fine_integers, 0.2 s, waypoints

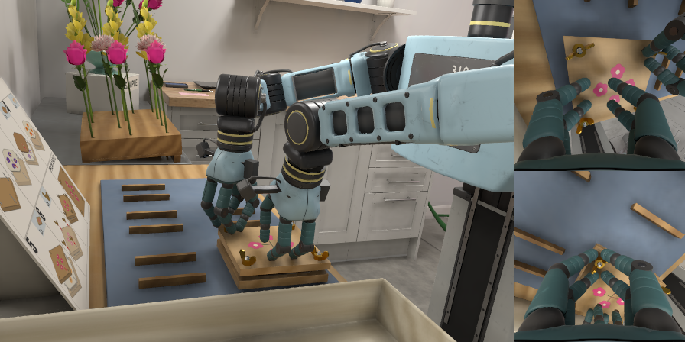R 454 -80 65, 0 0 -100, -89 -46 0, 3, tips 19 -9 131, 19 10 131, -19 10 131, -19 -9 131. L 397 20 68, 0 -34 -94, -1 -94 34, 23, tips 19 19 131, 19 -20 131, -19 -20 131, -19 19 131. Base. Camera 674 623 376, -34 -90 -28, -94 33 9
45352,-7987,6455,26855,-16288,7,295,1859,-949,13144,1857,966,13111,-1857,956,13118,-1857,-901,13099,39666,2043,6760,27935,-103,23,2277,1893,1924,13150,1857,-1973,13106,-1857,-1971,13102,-1857,1942,13127,0,0,0

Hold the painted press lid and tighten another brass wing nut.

45462,-7891,7850,29001,-12068,-9,1581,1864,-943,13146,1857,2210,13436,-1857,986,13129,-1857,-2919,13534,39665,2054,5822,27874,-42,-24,3483,1898,1918,13153,1857,-3258,13323,-1857,-3750,13424,-1857,1923,13118,-1,2,-3
